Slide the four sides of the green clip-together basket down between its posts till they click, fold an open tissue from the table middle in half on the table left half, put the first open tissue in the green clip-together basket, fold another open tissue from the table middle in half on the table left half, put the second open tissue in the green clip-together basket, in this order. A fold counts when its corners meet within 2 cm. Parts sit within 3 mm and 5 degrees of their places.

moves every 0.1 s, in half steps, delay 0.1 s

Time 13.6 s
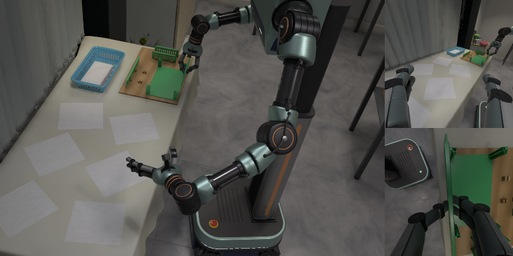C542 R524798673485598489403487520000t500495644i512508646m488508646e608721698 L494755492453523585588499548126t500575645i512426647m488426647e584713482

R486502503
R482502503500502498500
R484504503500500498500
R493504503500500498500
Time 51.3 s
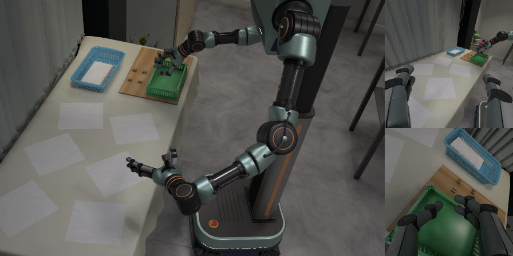C542 R492794664436577508466462586021t500480645i512518646m488518646e607732669 L494755492453523585588499548126t500575645i512426647m488426647e584713482

R483490454507474517500
R486490460505478515500
R490492471504484511500
R495496485501490508500
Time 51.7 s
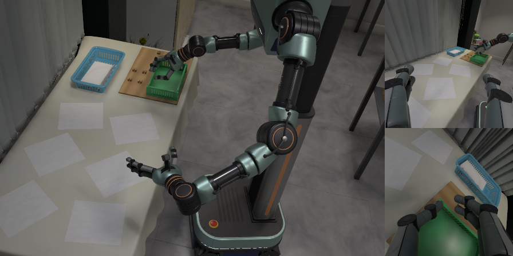C542 R488791653426568499455453576021t500480645i512518646m488518646e608733662 L494755492453523585588499548126t500575645i512426647m488426647e584713482

R499498494
hold
hold
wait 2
R501500504
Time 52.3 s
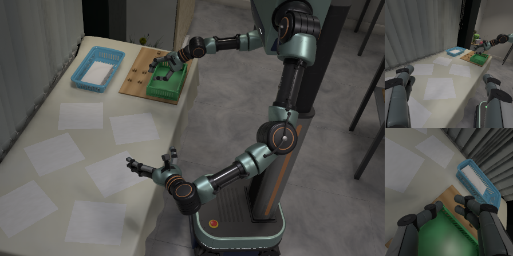C542 R487791651424565496453451574021t500480645i512518646m488518646e608733661 L494755492453523585588499548126t500575645i512426647m488426647e584713482

hold
hold
hold
R502498502 B503502502
B511510508
